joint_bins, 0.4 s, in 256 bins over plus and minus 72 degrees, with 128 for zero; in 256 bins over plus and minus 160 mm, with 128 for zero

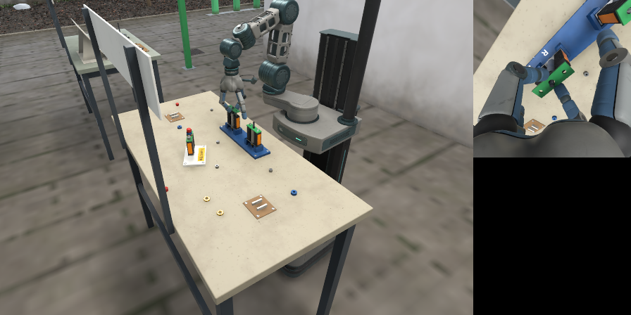R joints 78 -74 -15 135 0 61 1, 327 -178 129, 0 0 -100, 100 -9 0, 19, tips 0 -20 156, 97 0 156, 0 18 157, -98 0 156. Torso joints 575. Base. Camera 1042 829 732, -48 -66 -58, -80 60 -2

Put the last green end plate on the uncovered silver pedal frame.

127 129 131 132 128 121 128 7 128 128 128 128 128 128 128 128 128 128 128 128 128 128 128 128
